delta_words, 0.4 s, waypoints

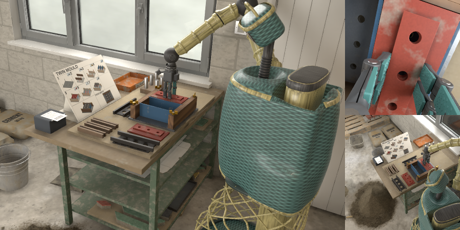R 23 782 1906, 0 100 0, 44 0 90, 45. Base. Camera 1654, 2 43 90, 100 -5 0

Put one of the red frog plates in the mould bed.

R down 39 close 10 B500500500
